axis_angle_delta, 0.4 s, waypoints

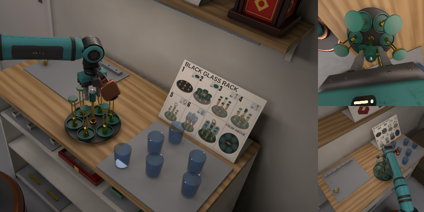R 489 -434 172, 0 1 -100, 86 -51 0, 42. Base. Camera -449 -1083 1064, 73 27 -63, 43 -90 11

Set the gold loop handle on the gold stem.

position: 0.7 1.4 3.1; rotation: -0.41 0.17 0.90 0.5
base: 0.0 0.0 0.0
